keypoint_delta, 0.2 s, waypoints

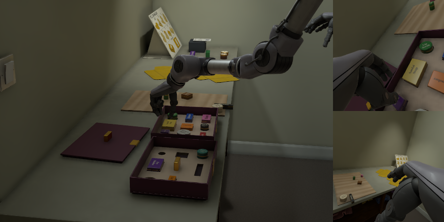R 582 343 1842, -56 82 7, -42 -36 84, 96, tips 15 -12 123, 26 105 124, 5 106 125, -16 106 122, -40 102 103. L -6 581 1620, 0 100 0, 77 0 -64, 35, tips 15 -22 124, 23 -72 125, 5 -72 125, -11 -40 66, -27 -37 60. Base. Camera 676, 0 33 94, 100 0 0

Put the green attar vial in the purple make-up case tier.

R500500501500500499500500499 L500500501504500496497500502t500500500i500500500m500500500r500500500l500500499 B533476501
